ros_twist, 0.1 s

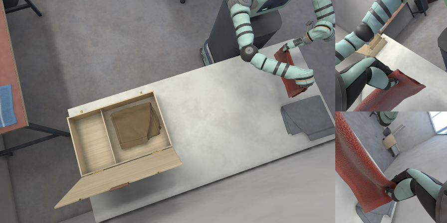R 619 -35 1061, 20 -1 -98, 0 100 -1, 1, tips 15 38 102, 17 52 106, 4 49 105. L 384 -36 1062, 0 0 -100, -1 100 0, 0, tips 15 -32 104, 18 -45 106, 5 -41 104. Base. Camera 754 -884 2243, -19 7 -98, 31 95 1

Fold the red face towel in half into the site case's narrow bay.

right_twist: {linear: {x: 0.000, y: 0.007, z: 0.000}, angular: {x: 0.00, y: 0.00, z: 0.00}}
right_gripper: {position: 0.000}
right_thumb: {thumb_x: 0.000, thumb_y: 0.000, thumb_z: 0.000}
right_index: {index_x: 0.000, index_y: 0.000, index_z: 0.000}
right_middle: {middle_x: 0.000, middle_y: 0.000, middle_z: 0.000}
left_twist: {linear: {x: -0.001, y: 0.003, z: -0.002}, angular: {x: 0.00, y: 0.00, z: 0.00}}
left_gripper: {position: 0.000}
left_thumb: {thumb_x: 0.000, thumb_y: 0.000, thumb_z: 0.000}
left_index: {index_x: 0.000, index_y: 0.000, index_z: 0.000}
left_middle: {middle_x: 0.000, middle_y: 0.000, middle_z: 0.000}
cmd_vel: {linear: {x: 0.000, y: -0.042}, angular: {z: 0.00}}
